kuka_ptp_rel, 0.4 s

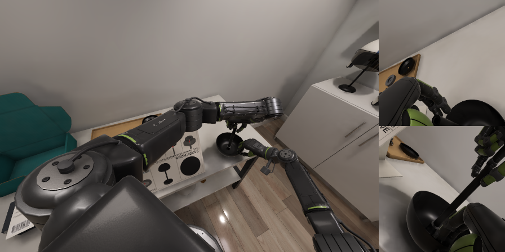R joints 47 5 -50 46 92 -47 -71, 571 68 50, 10 35 -93, 25 90 36, 0, tips 14 38 124, 23 50 124, 6 52 126, -10 43 56, -22 41 51. L joints 74 9 -78 59 42 -112 125, 589 141 173, 1 -1 -100, -14 -99 1, 20, tips 15 -29 124, 24 -64 126, 7 -65 125, -10 -40 66, -21 -39 60. Torso joints 465. Base. Head 37 46. Camera 90 48 674, 55 41 -73, 60 -80 0

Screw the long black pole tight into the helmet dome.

R: PTP_REL {A1 -0.01, A2 0.03, A3 -0.03, A4 0.11, A5 -0.05, A6 0.03, A7 0.10}
R: GRIP(0.5)
L: PTP_REL {A1 2.76, A2 -9.20, A3 0.58, A4 -21.91, A5 4.85, A6 -1.54, A7 10.16}
L: GRIP(8.2)
L: SET_thumb({thumb_x 0.0, thumb_y -4.1, thumb_z -0.8})
L: SET_index({index_x -0.9, index_y 3.9, index_z -1.2})
L: SET_middle({middle_x 0.0, middle_y 1.9, middle_z -0.9})
L: SET_ring({ring_x 0.0, ring_y 0.0, ring_z -1.2})
